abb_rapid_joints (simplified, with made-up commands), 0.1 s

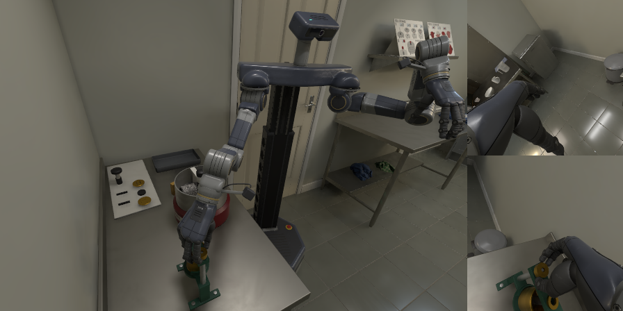R joints 28 58 -15 57 2 -78 17, 659 -445 222, 0 0 -100, 84 -55 0, 30, tips 15 25 125, 24 69 125, 6 69 126, -10 40 66, -21 39 59. L joints 47 95 -39 94 70 -113 35, 488 253 499, 0 0 -100, -100 0 0, 96, tips 15 12 123, 21 -106 124, 4 -106 125, -13 -107 122, -28 -104 102. Torso joints 649. Base. Camera 1047 -427 734, -86 12 -49, 12 99 4
T_ROB_R: MoveAbsJ [28.3,58.1,-14.6,56.7,2.3,-77.9,17.2], v10, fine, tool0;
T_ROB_R: g_MoveTo 29.6;
T_ROB_R: Set_thumb [14.9,24.6,124.6];
T_ROB_R: Set_index [24.1,69.3,125.2];
T_ROB_R: Set_middle [5.8,69.2,125.5];
T_ROB_R: Set_ring [-9.9,40.4,65.6];
T_ROB_R: Set_little [-21.5,39.4,59.3];
T_ROB_L: MoveAbsJ [47.4,95.0,-38.8,94.0,70.4,-113.0,34.8], v10, fine, tool0;
T_ROB_L: g_MoveTo 96.0;
T_ROB_L: Set_thumb [15.1,12.0,123.1];
T_ROB_L: Set_index [21.1,-105.7,124.2];
T_ROB_L: Set_middle [4.0,-106.2,125.3];
T_ROB_L: Set_ring [-12.5,-106.9,121.5];
T_ROB_L: Set_little [-28.1,-104.4,102.2];
Set_torso [648.6];
Set_base [0.0,0.0,0.0];

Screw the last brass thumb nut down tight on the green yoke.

T_ROB_R: MoveAbsJ [29.2,58.0,-14.3,56.7,5.4,-77.0,11.9], v40, fine, tool0;
T_ROB_R: g_MoveTo 29.7;
T_ROB_R: Set_thumb [14.7,24.6,124.6];
T_ROB_R: Set_index [24.1,69.4,125.2];
T_ROB_R: Set_middle [5.7,69.2,125.2];
T_ROB_R: Set_ring [-9.9,40.4,65.1];
T_ROB_R: Set_little [-21.3,39.4,59.4];
Set_base [-0.1,0.0,0.0];
